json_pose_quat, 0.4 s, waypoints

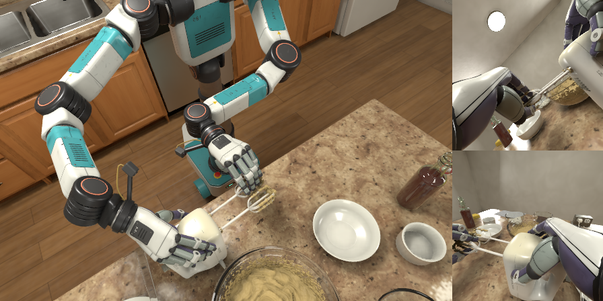R 629 -375 155, 12 65 -75, 98 6 20, 83, tips 15 0 122, 22 100 120, 4 96 123, -13 92 119, -28 92 103. L 601 -230 145, 78 6 -62, -62 1 -78, 15, tips 12 -30 121, 20 -63 123, 4 -59 122, -12 -57 119, -28 -58 108. Camera 861 -389 726, -53 25 -81, 54 83 -9
{"right": {"position": [0.629, -0.375, 0.155], "rotation": [0.181, -0.616, -0.704, -0.303], "gripper": 0.083, "thumb": [0.015, 0.000, 0.122], "index": [0.022, 0.100, 0.120], "middle": [0.004, 0.096, 0.123], "ring": [-0.013, 0.092, 0.119], "little": [-0.028, 0.092, 0.103]}, "left": {"position": [0.601, -0.230, 0.145], "rotation": [0.328, -0.642, 0.630, -0.288], "gripper": 0.015, "thumb": [0.012, -0.030, 0.121], "index": [0.020, -0.063, 0.123], "middle": [0.004, -0.059, 0.122], "ring": [-0.012, -0.057, 0.119], "little": [-0.028, -0.058, 0.108]}}

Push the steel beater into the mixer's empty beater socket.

{"right": {"rotation": [0.181, -0.617, -0.703, -0.304], "gripper": 0.093, "thumb": [0.016, -0.012, 0.122], "index": [0.022, 0.105, 0.119], "middle": [0.004, 0.105, 0.123], "ring": [-0.013, 0.103, 0.120], "little": [-0.028, 0.102, 0.099]}, "left": {"position": [0.600, -0.229, 0.146], "rotation": [0.328, -0.642, 0.630, -0.289], "gripper": 0.036, "thumb": [0.014, -0.020, 0.121], "index": [0.021, -0.074, 0.123], "middle": [0.004, -0.072, 0.123], "ring": [-0.012, -0.068, 0.119], "little": [-0.028, -0.073, 0.108]}}
